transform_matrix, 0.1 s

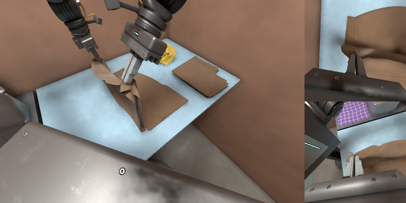R 319 155 1143, -47 35 -81, 60 80 0, 3. L 507 423 1035, 15 -2 -99, -59 -80 -8, 4. Base. Head 17 54. Camera 120 22 1350, 56 17 -81, 30 -96 0
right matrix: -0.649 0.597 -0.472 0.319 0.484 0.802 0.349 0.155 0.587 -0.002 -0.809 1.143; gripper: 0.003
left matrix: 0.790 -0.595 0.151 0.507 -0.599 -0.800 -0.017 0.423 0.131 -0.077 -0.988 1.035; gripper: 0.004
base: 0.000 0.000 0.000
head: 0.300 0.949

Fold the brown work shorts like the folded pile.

right matrix: -0.661 0.576 -0.481 0.317 0.467 0.818 0.336 0.162 0.587 -0.003 -0.809 1.143; gripper: 0.001
left matrix: 0.805 -0.573 0.152 0.498 -0.578 -0.816 -0.013 0.434 0.131 -0.077 -0.988 1.036; gripper: 0.002
base: 0.000 0.000 -0.015
head: 0.301 0.949
